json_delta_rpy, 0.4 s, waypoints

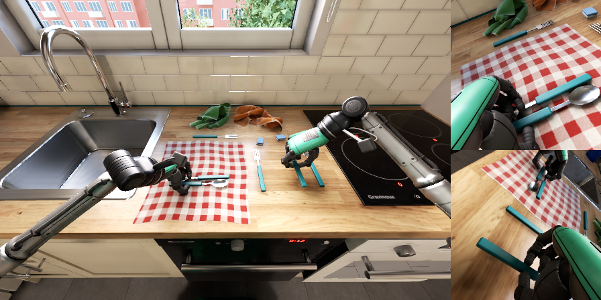R 475 -220 177, 0 -3 -100, 0 100 -3, 3, tips 18 33 106, 19 58 108, 7 45 62, -10 43 56, -22 42 51. L 427 111 154, -4 -35 -93, -100 1 5, 14, tips 17 -26 106, 17 -67 108, 6 -44 72, -10 -39 63, -22 -39 57. Base. Head 0 39. Camera 120 0 590, 73 0 -69, 0 -100 0

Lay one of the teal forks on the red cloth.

{"right": {"position": {"x": 0.1, "y": 0.0, "z": 0.0}, "grip": 0.00, "thumb": {"thumb_x": 0.5, "thumb_y": 6.2, "thumb_z": -2.4}, "index": {"index_x": 1.4, "index_y": -8.6, "index_z": -5.0}, "middle": {"middle_x": 0.0, "middle_y": -0.8, "middle_z": 0.5}, "ring": {"ring_x": -0.1, "ring_y": 0.3, "ring_z": -0.3}, "little": {"little_x": 0.7, "little_y": -0.9, "little_z": 0.9}}, "left": {"position": {"x": 0.6, "y": 0.2, "z": 8.6}, "thumb": {"thumb_x": -0.3, "thumb_y": 0.1, "thumb_z": 0.0}, "index": {"index_x": 0.0, "index_y": -0.1, "index_z": 0.0}, "middle": {"middle_x": 0.0, "middle_y": -0.1, "middle_z": 1.7}, "ring": {"ring_x": 0.0, "ring_y": 0.0, "ring_z": 2.4}, "little": {"little_x": 0.0, "little_y": -0.1, "little_z": 2.2}}, "head": {"pan": 0.1, "tilt": 0.1}}
